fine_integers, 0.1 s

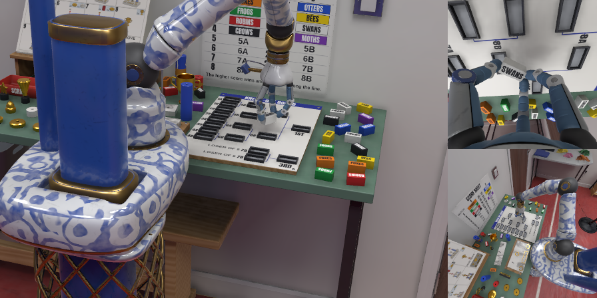R 437 -258 70, 1 -1 -100, 83 -56 1, 32, tips 0 -46 147, 9 9 146, -9 9 147. Base. Camera -1269 -551 764, 88 22 -43, 26 -96 4
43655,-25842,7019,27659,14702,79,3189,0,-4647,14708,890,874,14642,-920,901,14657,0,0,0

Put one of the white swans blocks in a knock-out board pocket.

43542,-23532,7097,29793,9247,84,1699,0,-3429,14526,640,337,14471,-642,347,14473,12,7,0
